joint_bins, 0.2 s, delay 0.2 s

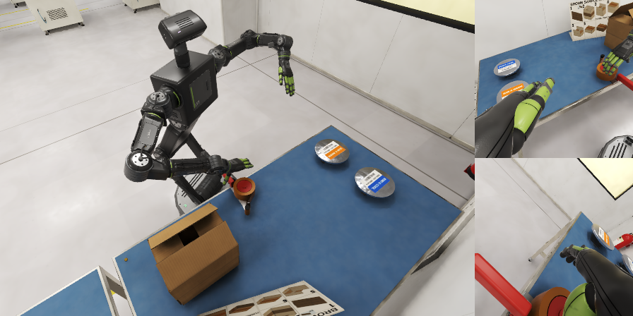R joints 84 67 -112 118 96 -29 -36, 378 -176 890, 6 6 -100, 27 96 8, 96, tips 15 -31 112, 21 124 112, 4 124 113, -12 125 110, -29 121 89. L joints 57 86 -42 112 119 -74 4, 366 300 1109, -30 -33 -89, -85 53 9, 29, tips 56 -104 74, 27 -144 97, 4 -153 102, -18 -144 98, -39 -120 89. Torso joints 459. Base. Camera 773 -807 1851, -34 57 -75, 87 49 -3

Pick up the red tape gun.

93 141 142 143 55 153 184 255 128 128 128 128 128 128 128 128 128 128 128 128 128 128 128 128 128 128 128 128 128 128 77 128 128 128 128 128 128 128 128 128 128 128 128 128 128 128 128 128 128 128
